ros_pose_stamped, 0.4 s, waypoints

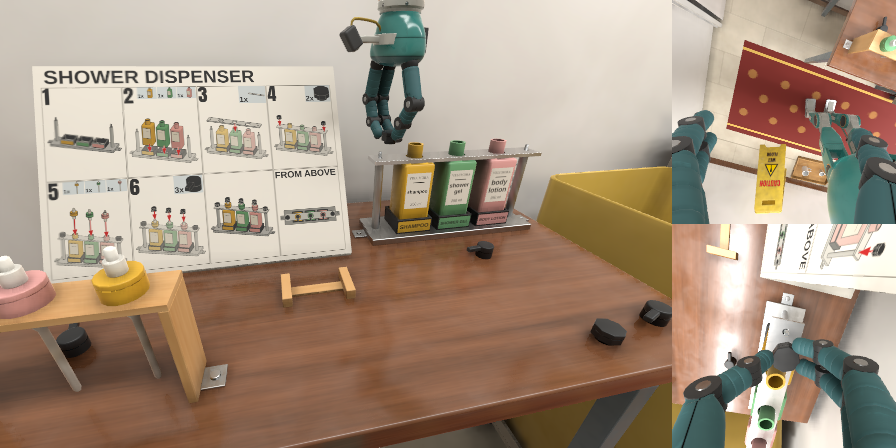R 583 -335 180, 1 0 -100, 100 0 1, 18, tips 0 -18 145, 12 16 146, -12 18 146. L 343 380 352, 0 0 -100, 0 -100 0, 126, tips 0 75 145, 12 -74 147, -12 -74 147. Base. Head -27 27. Camera 190 -42 264, 79 -40 -45, -45 -89 0
right_pose: {position: {x: 0.5827, y: -0.3352, z: 0.1804}, orientation: {x: 0.708, y: 0.706, z: 0.003, w: 0.004}}
right_gripper: {position: 0.0180}
right_thumb: {thumb_x: 0.0000, thumb_y: -0.0180, thumb_z: 0.1448}
right_index: {index_x: 0.0115, index_y: 0.0159, index_z: 0.1464}
right_middle: {middle_x: -0.0115, middle_y: 0.0182, middle_z: 0.1461}
left_pose: {position: {x: 0.3434, y: 0.3798, z: 0.3518}, orientation: {x: 1.000, y: 0.000, z: 0.000, w: 0.001}}
left_gripper: {position: 0.1261}
left_thumb: {thumb_x: 0.0000, thumb_y: 0.0751, thumb_z: 0.1454}
left_index: {index_x: 0.0115, index_y: -0.0741, index_z: 0.1465}
left_middle: {middle_x: -0.0115, middle_y: -0.0741, middle_z: 0.1465}
base: {forward: 0.0000, left: 0.0000, turn_left: 0.000}
head: {pan: -0.471, tilt: 0.472}

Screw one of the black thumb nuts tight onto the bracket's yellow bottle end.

right_pose: {position: {x: 0.5848, y: -0.3203, z: 0.1723}, orientation: {x: 0.708, y: 0.706, z: 0.007, w: 0.002}}
right_gripper: {position: 0.0033}
right_thumb: {thumb_x: 0.0000, thumb_y: -0.0034, thumb_z: 0.1389}
right_index: {index_x: 0.0115, index_y: 0.0042, index_z: 0.1423}
right_middle: {middle_x: -0.0115, middle_y: 0.0072, middle_z: 0.1421}
left_pose: {position: {x: 0.3433, y: 0.3797, z: 0.3517}, orientation: {x: 1.000, y: 0.000, z: 0.000, w: 0.001}}
